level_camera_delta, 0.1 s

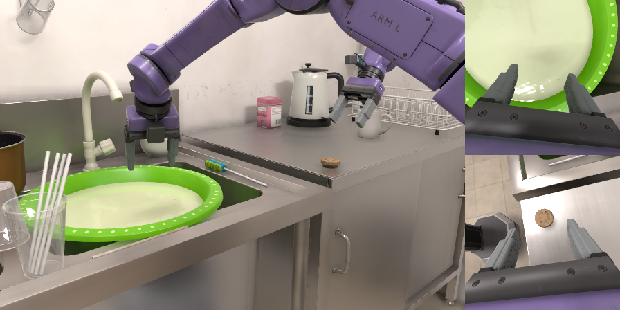R 308 196 1108, -50 77 -40, -62 0 78, 75. L -170 237 844, -14 91 38, 94 0 35, 75. Camera 725, 0 26 97, 100 0 0

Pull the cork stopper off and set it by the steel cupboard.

R500500500500500500500 L500496501500500500500
